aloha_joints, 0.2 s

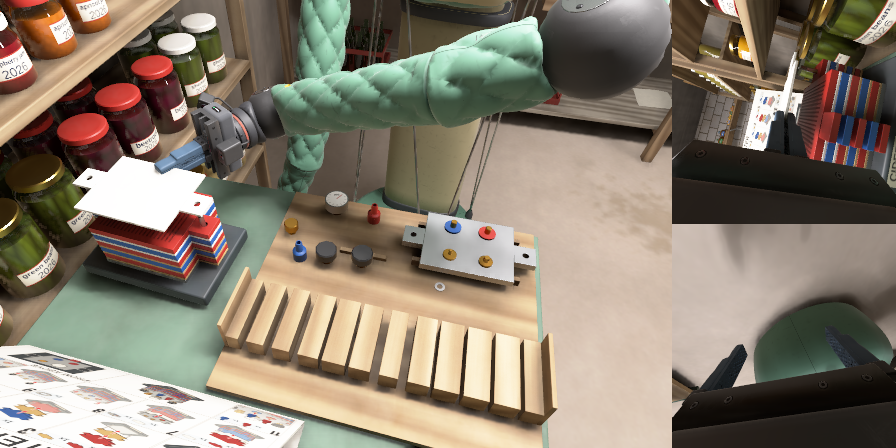R joints 23 -4 126 29 105 48 8, 267 -297 197, -36 34 -87, -87 -46 18, 110. L joints 78 4 -119 99 -23 -81 -152, 731 -279 994, 92 -40 -1, -1 -1 -100, 3. Torso joints 815. Base. Camera 1115 157 1441, -62 -25 -74, -37 93 -1
[1.360, 0.064, -2.075, 1.728, -0.406, -1.409, -2.654, 0.02, 0.409, -0.075, 2.195, 0.506, 1.841, 0.831, 0.134, 1.00, 0.815, 0.000, 0.000, 0.000]

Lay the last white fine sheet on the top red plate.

[1.355, 0.054, -2.086, 1.712, -0.416, -1.408, -2.657, 0.00, 0.409, -0.076, 2.195, 0.509, 1.841, 0.830, 0.134, 1.00, 0.815, 0.000, 0.000, 0.000]
